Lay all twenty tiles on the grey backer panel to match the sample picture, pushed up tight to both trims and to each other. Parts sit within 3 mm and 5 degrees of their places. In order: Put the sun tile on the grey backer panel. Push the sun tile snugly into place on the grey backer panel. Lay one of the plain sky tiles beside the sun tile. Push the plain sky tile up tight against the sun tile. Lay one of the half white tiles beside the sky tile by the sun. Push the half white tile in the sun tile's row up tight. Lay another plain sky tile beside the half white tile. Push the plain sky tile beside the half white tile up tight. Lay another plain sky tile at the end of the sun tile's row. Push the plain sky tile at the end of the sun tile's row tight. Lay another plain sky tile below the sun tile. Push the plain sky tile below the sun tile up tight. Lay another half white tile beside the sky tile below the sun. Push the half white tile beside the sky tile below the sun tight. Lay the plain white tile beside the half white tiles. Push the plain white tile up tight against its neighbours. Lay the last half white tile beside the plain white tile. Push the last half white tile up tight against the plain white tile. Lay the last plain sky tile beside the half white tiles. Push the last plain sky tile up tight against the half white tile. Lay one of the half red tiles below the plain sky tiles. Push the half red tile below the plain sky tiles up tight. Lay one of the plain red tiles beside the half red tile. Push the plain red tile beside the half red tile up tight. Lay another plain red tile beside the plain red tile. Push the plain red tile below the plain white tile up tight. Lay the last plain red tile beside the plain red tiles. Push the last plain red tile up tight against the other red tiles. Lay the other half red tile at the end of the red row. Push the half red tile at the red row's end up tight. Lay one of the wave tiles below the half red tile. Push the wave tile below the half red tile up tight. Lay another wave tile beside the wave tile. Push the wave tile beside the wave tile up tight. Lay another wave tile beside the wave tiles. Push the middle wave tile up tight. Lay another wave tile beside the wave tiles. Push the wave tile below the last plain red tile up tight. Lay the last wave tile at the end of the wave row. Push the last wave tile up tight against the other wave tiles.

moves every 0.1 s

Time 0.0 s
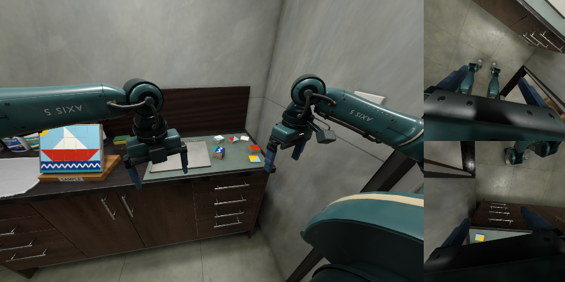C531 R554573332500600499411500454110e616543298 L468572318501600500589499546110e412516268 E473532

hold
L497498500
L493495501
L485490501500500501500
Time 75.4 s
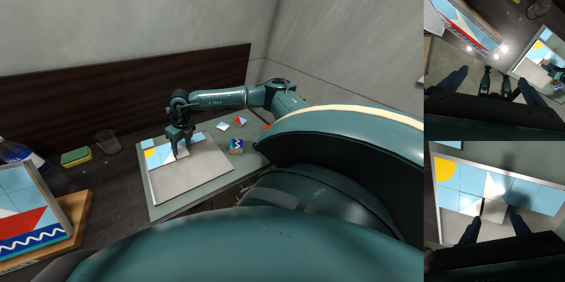C546 R469613345487599493564514576062e551554348 L404534284501600500571500571110e392501214 E455546

R501500503493532502500e507498499
R501500501495523501500
R500500501497513500500
R500500500499506500500
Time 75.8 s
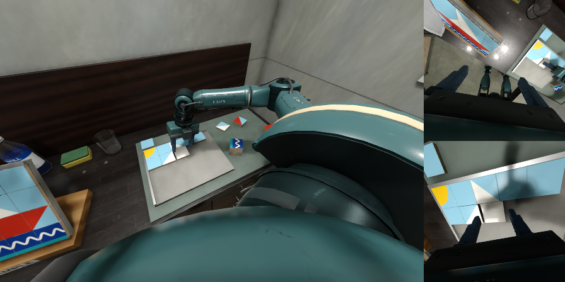C546 R470613346483598491586520547062e554553348 L404534284501600500571500571110e392501214 E455546

R500500500
hold
hold
hold
R500505500
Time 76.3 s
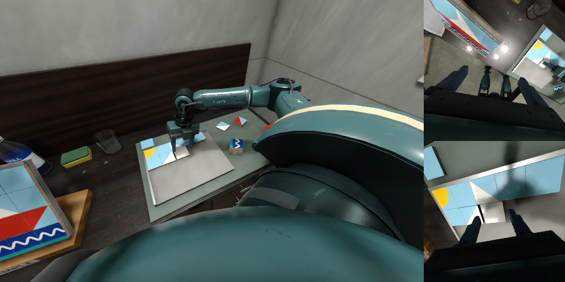C546 R470613346482598491587520545062e554553348 L404534284501600500571500571110e392501214 E455546

R500510500
R500511501
R499509500
R496506498
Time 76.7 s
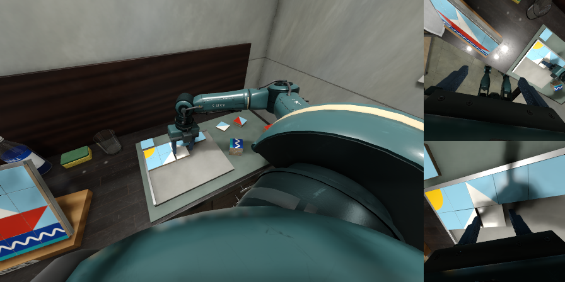C546 R469618346483598491587520545062e553555348 L404534284501600500571500571110e392501214 E455546

R493502497
R492501498
R493500498
R495500498
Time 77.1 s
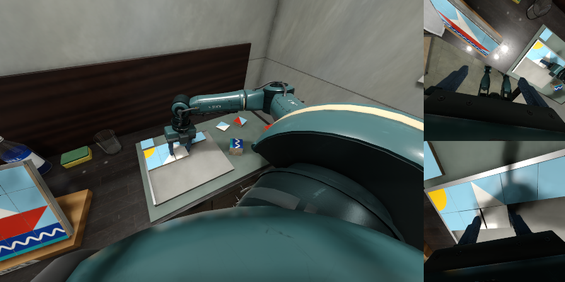C546 R467618345483598491587520545062e550556348 L404534284501600500571500571110e392501214 E455546

R496500499
hold
hold
R501495501
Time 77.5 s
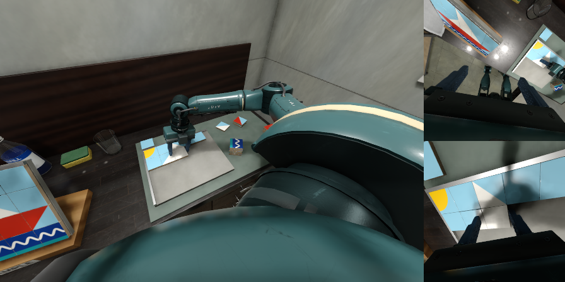C546 R466618345483598491587519545062e550556348 L404534284501600500571500571110e392501214 E455546

R503492502500500500510
R503494501500500499500
R501497500501500499500
R501498500502500497500
